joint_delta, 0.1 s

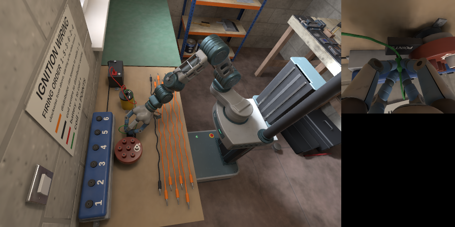R joints 61 -79 33 106 -4 -5 -37, 682 52 918, 66 29 -69, 33 72 61, 9, tips 0 -15 160, 20 0 162, 0 13 159, -11 0 158. Torso joints 580. Base. Camera 638 479 1715, -20 -53 -83, -98 15 14

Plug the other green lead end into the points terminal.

R496505500496499514505491t500506498i494500497m500497498r502500499 B500500500
